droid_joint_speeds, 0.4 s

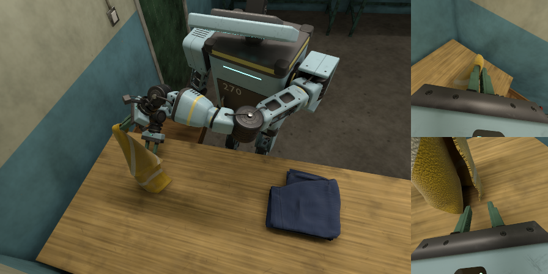R joints -1 18 10 111 39 -55 -23, 454 -334 877, 78 24 -58, 29 -96 -1, 36. L joints 101 -14 -79 67 53 -57 44, 518 -269 1231, 60 -58 -56, -70 -71 0, 5. Torso joints 519. Base. Camera 758 364 1893, -44 -41 -80, -58 81 -10

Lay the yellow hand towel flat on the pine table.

[0.11, -0.17, -0.05, -0.04, -0.36, -0.05, 0.21, 0.67, 0.00, 0.00, 0.00, 0.00, 0.00, 0.00, 0.00, 1.00, 0.000, 0.000, 0.000, 0.000]
